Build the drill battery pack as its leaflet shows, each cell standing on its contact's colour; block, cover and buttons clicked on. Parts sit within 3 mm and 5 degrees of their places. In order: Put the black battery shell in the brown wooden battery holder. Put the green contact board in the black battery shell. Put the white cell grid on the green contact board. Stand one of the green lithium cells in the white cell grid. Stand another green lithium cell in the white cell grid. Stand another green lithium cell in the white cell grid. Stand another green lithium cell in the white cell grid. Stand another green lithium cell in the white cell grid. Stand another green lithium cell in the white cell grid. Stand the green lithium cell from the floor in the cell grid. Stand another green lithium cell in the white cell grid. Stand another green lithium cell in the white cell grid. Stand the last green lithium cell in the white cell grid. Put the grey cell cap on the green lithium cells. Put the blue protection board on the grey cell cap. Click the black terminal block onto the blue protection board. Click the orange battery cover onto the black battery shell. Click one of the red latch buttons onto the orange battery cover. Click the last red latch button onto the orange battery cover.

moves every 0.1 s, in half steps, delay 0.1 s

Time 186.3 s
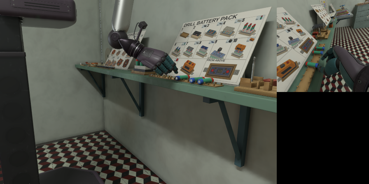C511 R532517434567564538551497414013t515527624i515567626m507543574r490540566l478539560e497401447

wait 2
R508514506
R518526513
R527536518
R527534518
R519524512
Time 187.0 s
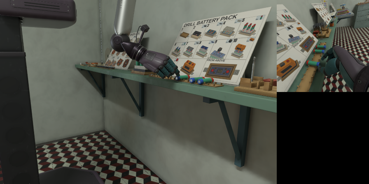C511 R535520436567564538551497414013t515527624i515567626m507543574r490540566l478539560e498404448

hold
hold
Rt500505500i501494500
hold
Ri501493500
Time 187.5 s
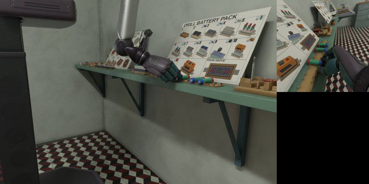C511 R537523438567564538551497414011t515528624i515566626m507543574r490540566l478539560e498407449

Rt499504500i500495500
Rt500504499i501495498
Rt501510497i502490496m500500497r500501498l501500498
R497500500t502516495i503485494r500500497
Ri502485495m500500497r500500497l501501497
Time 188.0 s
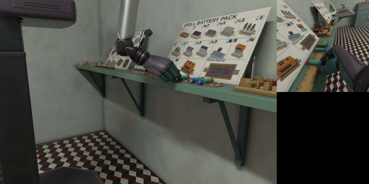C511 R537523438567564538551497414006t515531625i516560625m507543574r490540565l478539559e498407449

Rm500500497r500500497
Rm500500497r500500497l501500498
Rm500500497r500500497l500500498
Rt501516495m500500497r500500497l500500498
hold
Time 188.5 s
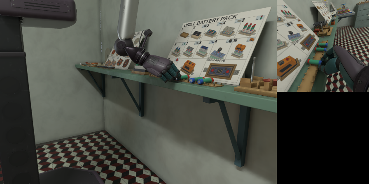C511 R537523438567564538551497414005t515532624i516560625m507544569r490540561l479540555e498407449

Rt502516495m500500497r500501497l500501498
hold
R498488499m500500497l500501498
R498466499
R492444514492494501500m500501498r499501499l500501498
R480432540476484505500
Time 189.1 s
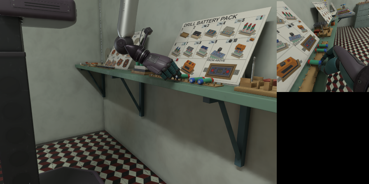C511 R537520438567565537551497414005t515532624i516560625m507544564r490541557l478541552e498405449

R470424565464472508500e468420591
R464418583454464511500r500501499e453414608
R462416589450462510500
R460416590447462510500
R460418590447462510500
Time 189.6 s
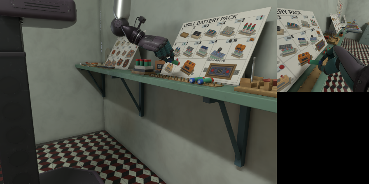C511 R531504452554579530569478431005t515532624i516560625m507545563r490543556l478542550e490388466

R460424593449462511500
R460432593449460511500
R458440591448460513500
R458448591448460513500
R457458593449462511500
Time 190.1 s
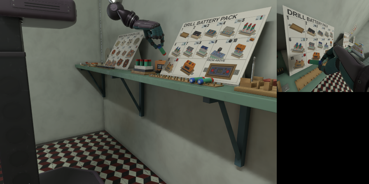C511 R522490472541591509587465467005t515532624i516560625m507545563r490543556l478542550e470369486

R457468593449462511500
R459478594447460510500
R460486593446460512500
R458496591446460512500
R457504593448462513500
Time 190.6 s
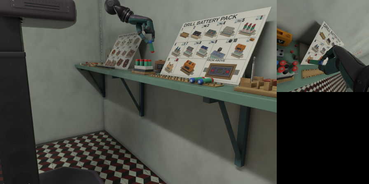C511 R513484491533593483594467508005t515532624i516560625m507545563r490543556l478542550e447361499

R458510591449462511500
R458512591449460511500
R457514590448460513500
R460518583452464511500
R466524567461470508500
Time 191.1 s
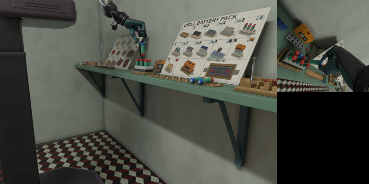C511 R504486510534584458589486544005t515532624i516560625m507545563r490543556l478542550e430364510

R476522545474480505500
hold
hold
R498500499499498502500
hold
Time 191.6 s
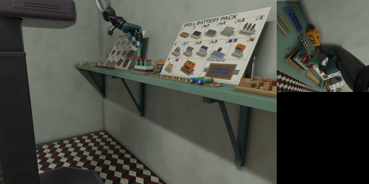C511 R500490518537578449584497555005t515532624i516560625m507545563r490543556l478542550e424368515

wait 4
R499498494
R500498493
hold
hold
hold
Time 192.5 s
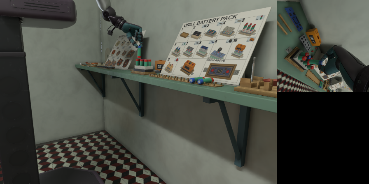C511 R500490518536578449583497555005t515532624i516560625m507545563r490543556l478542550e425368515

R502514497498500499500
R502532497
R502548497498500499500
R500552497
R500538497
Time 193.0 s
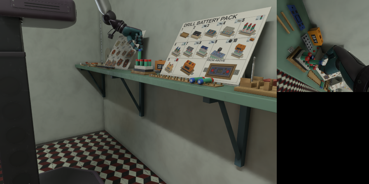C511 R501495517537577449583497555005t515532624i516560625m507545563r490543556l478542550e426372518

hold
hold
hold
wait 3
R500502497t503516495
R500504497
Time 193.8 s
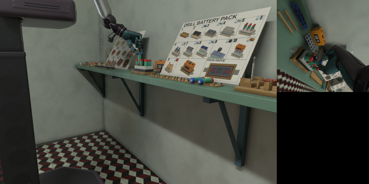C511 R501499517537577449583497555005t515532624i516560625m507545563r490543556l478542550e427376521

R500508497
R500508497
R500510497
R500498497
hold
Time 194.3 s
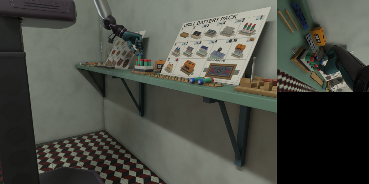C511 R501500517537577449583497555005t516532624i516560625m507545563r490543556l478542550e427377522

hold
hold
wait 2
R500494497
R500490497
R500490497
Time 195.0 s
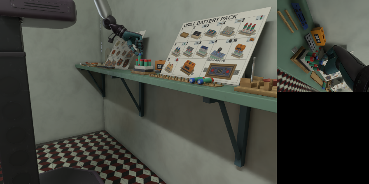C511 R501500517537577449583497555005t517532624i516560625m507545563r490543556l478542550e427377522

hold
hold
Rt500516495
hold
hold
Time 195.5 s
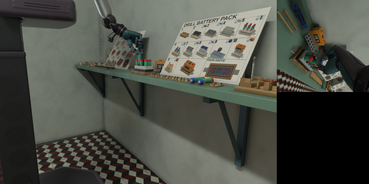C511 R501499517537577449583497555005t516532624i516560625m507545563r490543556l478542550e427376521

R498498496
R496500495
R496500492
hold
R498502496
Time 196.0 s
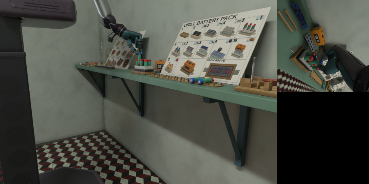C511 R500499517537577449583497555005t516532624i516560625m507545563r490543556l478542550e427376521

R500504497
R500508497
R500508497
R501510498499500502500
R502510501495500504500
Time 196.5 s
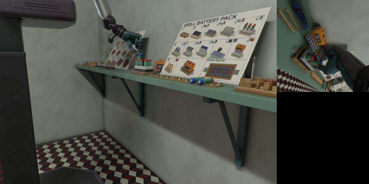C511 R500500517537577448583497555005t516532624i516560625m507545563r490543556l478542550e427377522

R503510502494500505500
R502506501495500504500
hold
hold
hold
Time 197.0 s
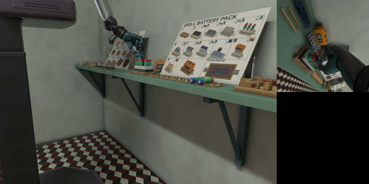C511 R501502517535576446583501555005t516532624i516560625m507545563r490543556l478542550e428378523

R500508497
R500514497t501512496i502489496
R500514497t500504499i500496499
Rt500499500i500501500
Rt500497500i500503500
Rt500495500i500505500
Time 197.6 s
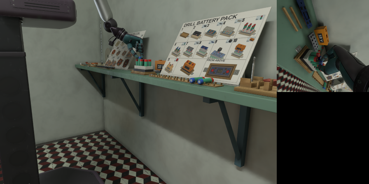C511 R501504517535576446583501555007t516531624i515561626m507545563r490543556l478542550e429380524

Rt500495500i500506500m500499505r500500503l500498504
Rt499497500i499504500m500499504r500499503l500499503
Rm500499509r500498507l501498506
Rt500501500m500498504r500499503l501499503
Ri500499500m500499504r500500502l500500502
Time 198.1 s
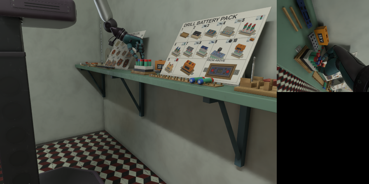C511 R501504517535576446583501555014t515526624i515567626m507543568r490541560l478540554e429380524

Rm499500502r500500502l500500502
Rm499501503
Rr500500502
Rr500500502l501500502
Rm500501501
R500492497
R500478497r500499501
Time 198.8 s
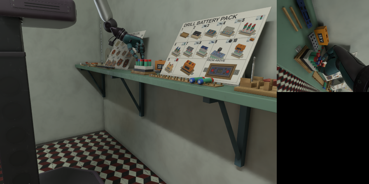C511 R501504517535576446583501555013t515527624i515567626m506543574r490541565l479539559e429380524

R507472480510506497500
R521480449523518493500
R535492414537530491500
R543498394547536488500
R546500387551538489500
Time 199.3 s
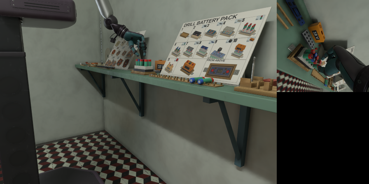C511 R504501511533581451588493548013t515527624i515567626m506544574r490540566l479539559e432377521

R544500385554538488500
R544502385555538487500
R543504387555538487500
R544506385555540487500
R544508385552540487500
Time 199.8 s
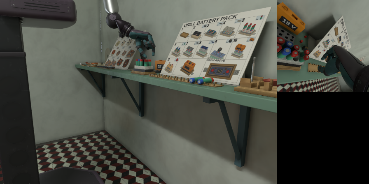C511 R514502487531592476595472514013t515527624i515567626m506544574r490540566l479539559e456377509

R543512384552540487500
R543514384554538485500
R543518384554538485500
R544520385555540487500
R541524386554540488500
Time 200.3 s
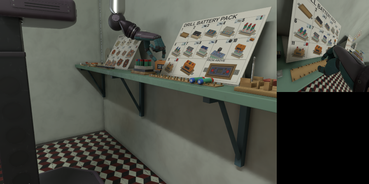C511 R524505464538593504590465474013t515527624i515567626m506544574r490540566l479539559e479383488

R541526386552540487500
R540528387552538487500
R540530387554538485500
R540532387552540487500
R540532387552540487500
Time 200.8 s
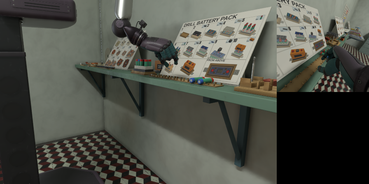C511 R533510441551582526573475437013t515527624i515567626m506544574r490540566l479539560e493391460

R539530396550536487500
R532526409541532489500
R522518434532524491500
R512510464
R502504487
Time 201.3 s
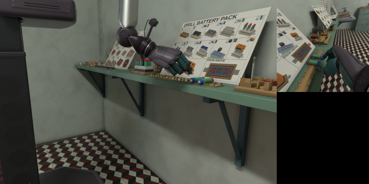C511 R542516420566566537552495415013t515527624i515567626m506544574r490540566l479539560e495399435

hold
hold
hold
hold
R496496502
hold
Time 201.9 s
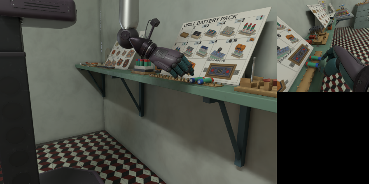C511 R543517418567564537550498414013t515527624i515567626m506544574r490540566l479539560e495400433

hold
hold
hold
R508512506
R518526513
R525536519500498500500
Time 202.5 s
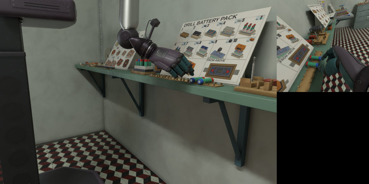C511 R543517419567564537550498414013t515527624i515567626m506544574r490540566l479539560e495400433

R525536517
R517524510
hold
hold
Rt499505500i500494500
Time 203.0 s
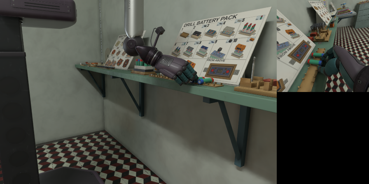C511 R548523422567564538551498414013t515527624i515567626m506544574r490540566l479539560e497406435

hold
Rt500505500i501493500
Rt500505500i500495500
Rt501503499i501495498
Rt501509497i502490496m500500498r500501498l500500498
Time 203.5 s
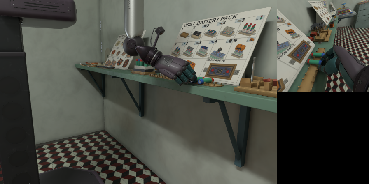C511 R548523422567564538551498414006t515531625i515561626m506544574r490540566l479539560e497406435

Rt502515495i503485494m500500497r500500497
Rt502516495m500500497r500500497l501500497
Rt502516495i502485495m500500497r500500497
Rm500500497r500500497l501500498
Rm500500497r500500497l500500498
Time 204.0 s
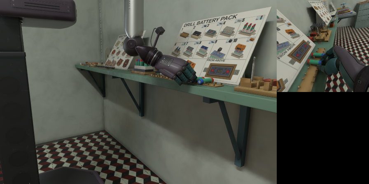C511 R548523422567564538551498414005t515532624i516560625m506544570r490540562l479539556e497406435

Rm500500497r500500497l500500498
hold
R497488500m500500497r500501497l500501498e500492510
R497468500
R492448517498494509500m500500497l500501498
R485436544495486524500
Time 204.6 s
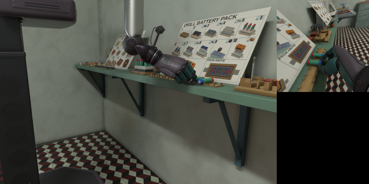C511 R547522422566564538551498414005t515532624i516560625m506544566r490541558l479540553e497405436

R476432572493476540500m500501498r499501499l500501499
R470430590491472548500
R466430597487470553500
R463430602483470555500r500502499
R463434605479472554500
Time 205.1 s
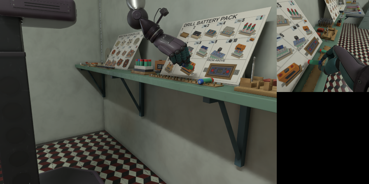C511 R542508436541581542563509423005t515532624i516560625m506545563r490542556l478542551e488380447

R462438609475472553500
R463444612471474551500
R462448617465476549500
R461454618462478547500e418494658
R461458621457482543500e419512650
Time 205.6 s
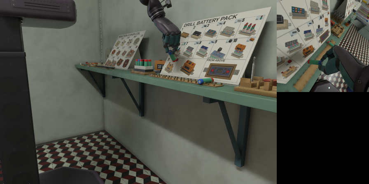C511 R533497458498596529571522433005t515532624i516560625m506545563r490543556l478542551e472364474

R460462623452484537500e423526635
R458468621447486533500e430540625
R457476623445486529500e436554617
R456482625443488525500
R455490626444492520500
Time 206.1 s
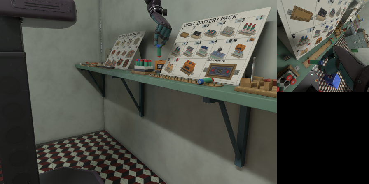C511 R523489483470595494573519435005t515532624i516560625m506545563r490543556l478542551e456370503

R453496625444494515500
R455504612448496509500
R463514592458496506500
R474516561472498504500
R487512530485500504500
